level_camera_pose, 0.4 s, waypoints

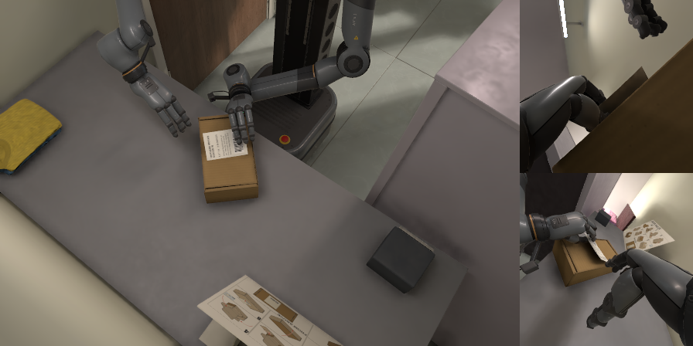R -231 1006 683, 12 99 -5, 70 -12 -70, 96, tips 17 -13 122, 29 106 123, 6 107 125, -18 107 121. L -37 1045 626, 20 42 -89, 5 90 44, 0, tips 17 -39 123, 24 -52 123, 6 -52 124, -13 -49 121. Base. Camera 1146, 1 89 45, 100 -1 0
R442752421512599495570488430096t500500500i500500500m500500500r500500500 L491761407520542411505590544000t500500500i500500500m500500500r500500500 B500500500

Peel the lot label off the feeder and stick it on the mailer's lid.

Rt499500500i500499500r500500499 Lt500493498i499505498m500505497r500499500 B500500499
